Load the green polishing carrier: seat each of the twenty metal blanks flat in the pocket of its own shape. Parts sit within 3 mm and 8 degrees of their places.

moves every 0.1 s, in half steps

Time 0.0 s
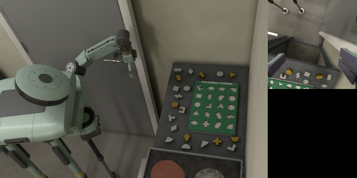C550 R440845571500600500499500600120e360825565

R500500500500500500460
R508498500503498497460e495490494
R522494502507494490460e494482492
R544484506512486479460e498484493
R568474509516480467460e503492497
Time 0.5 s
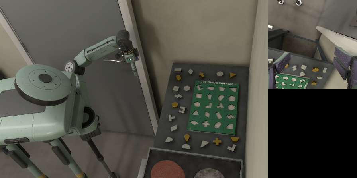C550 R447842572511599507491494599098e360822564

R589460509515476454460e508498500
R602444507514474446466e510500503
R609430504509476440500e513502504
R608422502503480438500e517510507
R600418500496484441500e520516510
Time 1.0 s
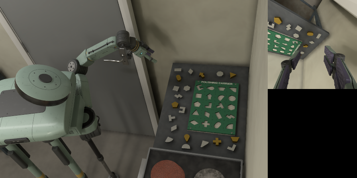C550 R475825574554581522467497594060e364822565

R598410499493486438500e524518511
R590406497491490439500e526520512
R587402496486494440500e532522511
R582402497483496443500e538522511
R580396496481500443500e545524511
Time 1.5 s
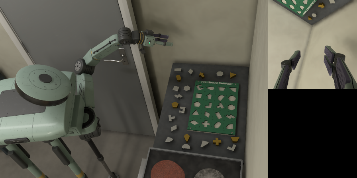C550 R499799573587545519466527590060e373826567

R576392495479502442500e551526511
R571394498479504444500e554530509
R573392500477506443500e563530506
R572392502475508441500e574534503
R572394502475510441500e582536497
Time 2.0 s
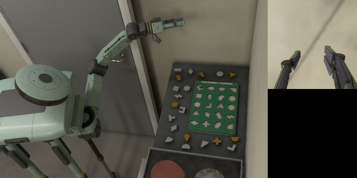C550 R519770573600499509493557582060e390832569

R574394505474512438500e597536488
R576400505473512436500e611538478
R577408506469512433500e621538464
R579420502468510430500e639544444
R578432497468506430500e662552414
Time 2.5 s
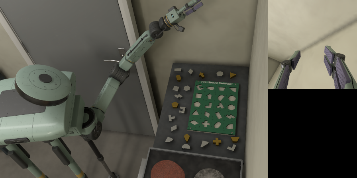C550 R539745574583444506540566564060e421840561

R568458488470502437500
R559484482470496446500
R551500481468492453500
R544512469465490456500
R535524458462486460500
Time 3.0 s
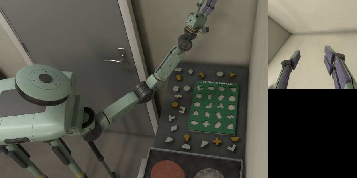C550 R552740568548417528567556549060e456850529

R530536446455484462500
R521548427446480464500
R509560411436478469500
R498570399429482479500
R485576400426486489500
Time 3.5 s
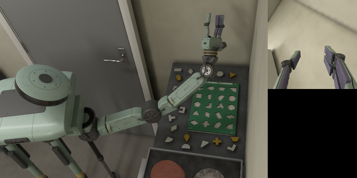C550 R555755547519436575575558531060e468842489

R479580400426490497500
R473582400425496501500
R470584408425502507500
R467586413424506511500
R466586422425508514500
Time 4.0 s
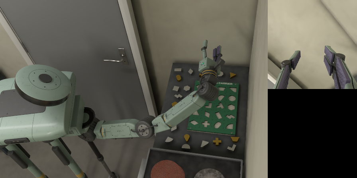C550 R547777522520499598572568486060e463832460

R466590424425512516500
R466594430429514517500
R466598436430514517500
R466606438430514519500
R467608442431514522500
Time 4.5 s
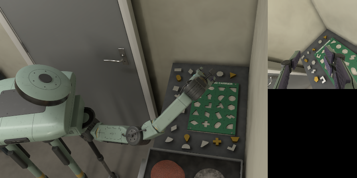C550 R538804504527562574556552436060e454824444

R466610444436514521500
R464610446439512522500
R462610443443510523500
R461604447450508523500
R457604446454506524500
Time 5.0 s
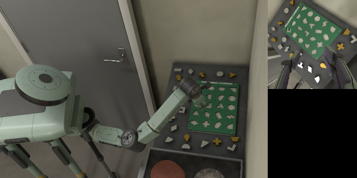C550 R528834488517594529541520411060e448822437

R455602445457504525500
R458588452464504523500
R461570462472502519500
R471548471480502513500
R484528483487500509500
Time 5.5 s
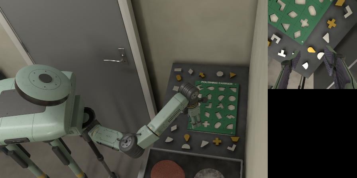C550 R518853477502600501536501407060e446824432

R493512494
R498504499499500502500
hold
hold
B501501500
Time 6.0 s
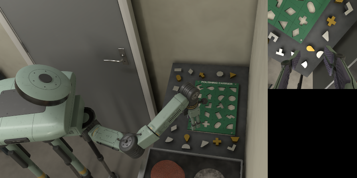C550 R518854477500600500537500407060e446825432

B503504500
B508510500
B514517501
B519524501
B523529501
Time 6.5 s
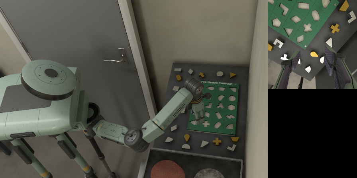C550 R524855486500600500537500407060e451825439

B527533501
B530536501
B532539501
B533541501
B533540502
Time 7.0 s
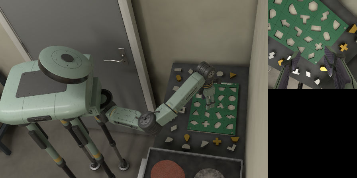C550 R541854508500600500537500407060e468825460

B532539502
B530537501
B528535501
B525531501
B521526501
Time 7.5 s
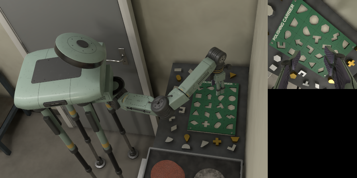C550 R556855528500600500538500407060e484825481

B516520501
B511514501
B507508500
hold
hold
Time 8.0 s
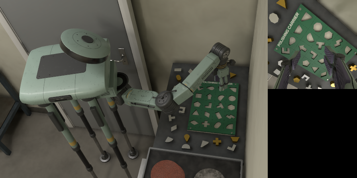C550 R560855534500600500538500407060e489825488

hold
hold
hold
hold
R502506513500502500489
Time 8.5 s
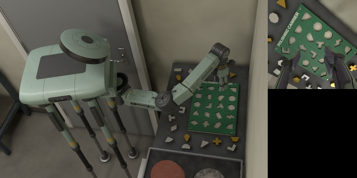C550 R560855534500600500537500407060e489825488

R504514528500506500500
R508524550500512500500
R514532568500518500500
R515536577500520500500
R513536577500518500500
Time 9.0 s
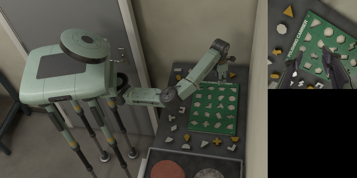C550 R563862550500600500524500403049e495827495

R513536577500518500500
R515536577501518498500
R515542577501518498500
R515548577500518500500
R514556575500520500500
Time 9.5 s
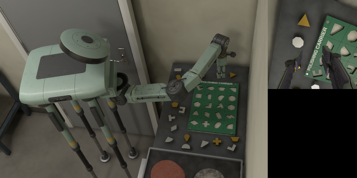C550 R567874572499600499507500400049e503831509

R512562574501518498500
R509554555501514498500
R506540535502508499500
R503522518
R501506504500502500500
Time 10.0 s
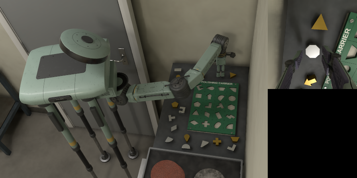C550 R569885583500600500498500400049e507836518

hold
hold
hold
hold
R500510500500498500500
R501518498
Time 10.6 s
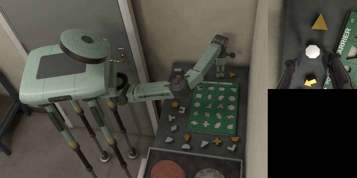C550 R568887583500600500498500400049e507836518

R501520498
R500518500
R500512500
R500506500
R500502500
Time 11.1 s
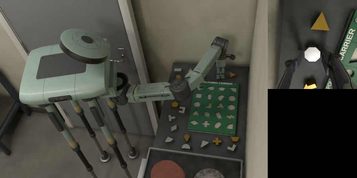C550 R569890583500600500498500400049e507838517

R500502500501500498486
hold
hold
hold
R500500500500500500493
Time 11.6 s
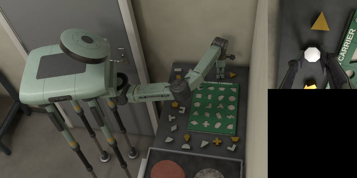C550 R569890583501600500498500400038e507838517

hold
R500496500
R500482500
R501466498
R502458486500496500500
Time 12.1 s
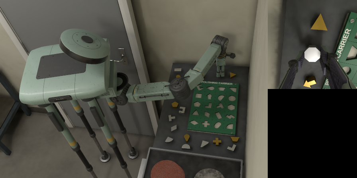C550 R569885582501600500498500400038e507837517

R507456469500494500500
R511462441499490502500
R515472419499484502500
R518486409500484500500
R519494406500484500500
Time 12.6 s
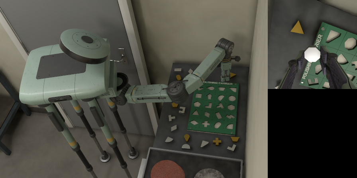C550 R573878563500600500511500401038e503833509

R518502407500484500500
R518508407500482500500
R518514409498484499500
R517518411498484499500
R514518431500488500500
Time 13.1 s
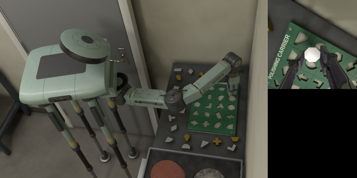C550 R578881538500600500526500403038e499835498

R508514459500494500500
R504508480498496499500
hold
hold
hold
R498508499
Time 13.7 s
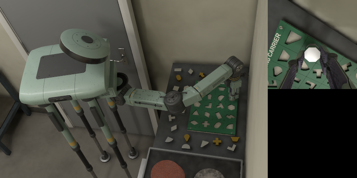C550 R579882535500600500528500404038e498837495

R498518499
R498520499
R500516500
R500514500
R500510500
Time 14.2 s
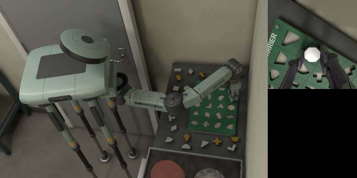C550 R578887534500600500528500404038e498839494

R501506498
R500504500500500500510
R500502500500500500508
hold
hold
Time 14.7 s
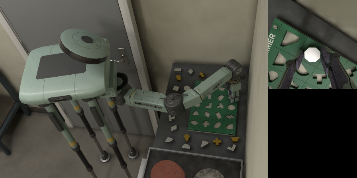C550 R578888534500600500528500404046e498839494

R500498500
R500484500
R499470502
R502462515
R506464531500498500500
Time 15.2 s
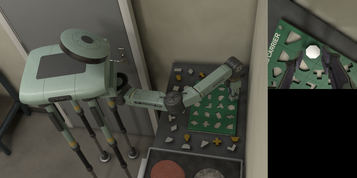C550 R578883536500600500528500404046e499836496

R511472555500494500500
R514478575500492500500
R515488585500492500500
R514496587500492500500
R515504585500492500500
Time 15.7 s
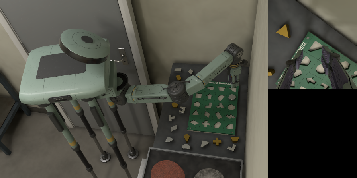C550 R582878555500600500535500406046e505834512

R515512585500490500500
R515522585501490498500
R514528581501492498500
R511528563
R507524542500496500500
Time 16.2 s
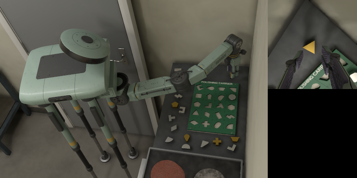C550 R585883577500600500542500409046e509838531

R505514518
hold
hold
hold
hold
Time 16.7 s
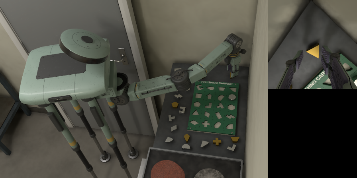C550 R586885579500600500543500410046e510839533

R498510499
R498520499
R501522498
R500516500
R500510500
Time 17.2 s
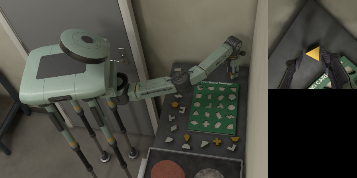C550 R585889579500600500543500410046e510840531

R500506500
hold
hold
R500500500500500500485
hold
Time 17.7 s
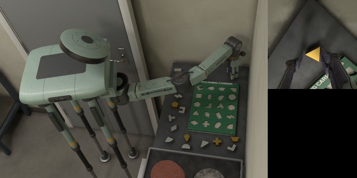C550 R585890579500600500543500410045e510841531

hold
hold
hold
hold
R500498500500500500494
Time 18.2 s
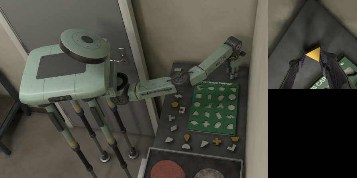C550 R585890579500600500543500410035e510841531

R500484500
R499466498
R489456488501504498500
R474454476501508498500
R453462453500514500500
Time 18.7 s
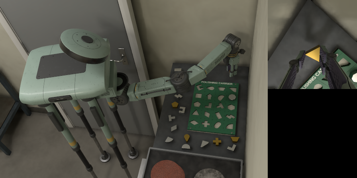C550 R583882577501600500540500408035e509836526

R436472434499520502500e474488395
R428482425501524502500
R426492425501524502500
R427498429501522504500
R425500426499524504500
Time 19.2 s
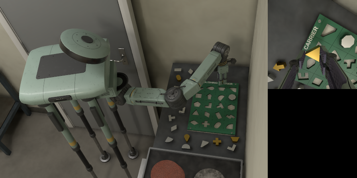C550 R564877557501600500521500402035e499834497

R426500425499524502500
R428500425501522502500
R426500425501524502500
R425500426499524502500
R427504427499522502500
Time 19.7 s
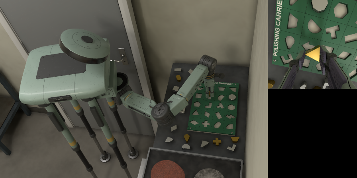C550 R545878537501600500498500400035e481832474

R427508427501522502500
R427514427501524502500
R429518428499524502500
R447518445499516502500
R464514465499510502500
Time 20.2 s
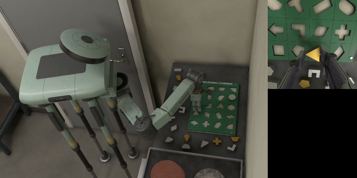C550 R527881518501600500479500402035e459834459

R484508483499506502500
hold
R500500500
hold
R500502500
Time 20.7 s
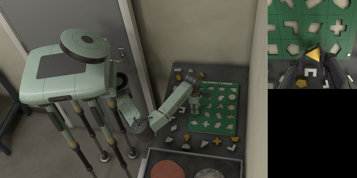C550 R525882516500600500476500403035e457835458

R500508500
R498516501
R498518501500498500500
R500516500
R502512501
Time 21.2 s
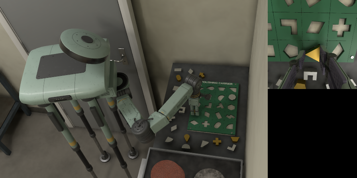C550 R524887516500600500477500403035e457837457

R500508500
R500506500
R500504500500500500510
R500502500500500500507
hold
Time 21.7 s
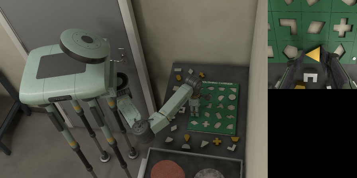C550 R524888516500600500477500403042e457837457

hold
R500498500
R500484500
R498470501500500500507
R490464507e498490501
R477464514500498500500
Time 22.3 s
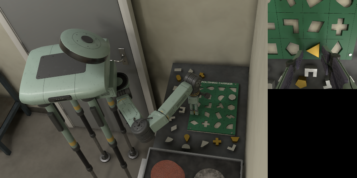C550 R523882517501600500477500403049e457835457

R457472527499494502500
R439482539499490502500
R431490543500490500500
R430500542502490501500
R429516544502490501500
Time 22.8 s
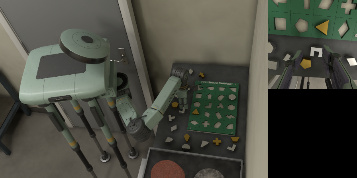C550 R507878526501600500485500401049e452832456

R434528541501490502500
R449532531
R469530520502496501500
R485518510
hold
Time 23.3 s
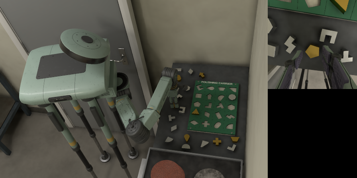C550 R496885534501600500491500400049e451834455

hold
R500500500
R500502500
R500512500
R499520502500502500500
R499520502
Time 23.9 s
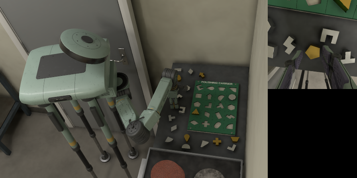C550 R496887534500600501490501401049e451835455

R500516500
R500510500
R500506500
hold
hold
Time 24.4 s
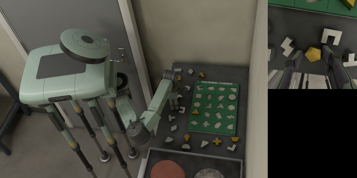C550 R496890534500600500490501401049e451836455

R500500500500500500485
hold
hold
hold
hold
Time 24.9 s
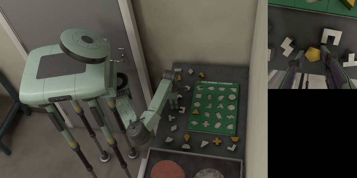C550 R496890534500600500490500401038e451836455

R500500500500500500493
R500496500
R500482500500500500504
R504466499
R517454499500502500500
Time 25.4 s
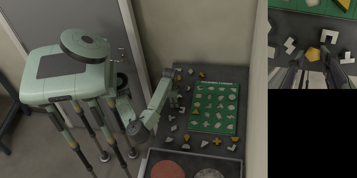C550 R496885534500600500489501401038e451834455

R537450496499504502500
R569458493500508500500e538484521
R595476490500512500500
R605498489498512499500
R601512490499512498500
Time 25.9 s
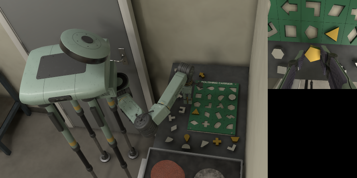C550 R518879532499600500481500402038e461830461

R577520491499510498500
R552524494499506498500
R526516497
R506504500501502498500
R500500500
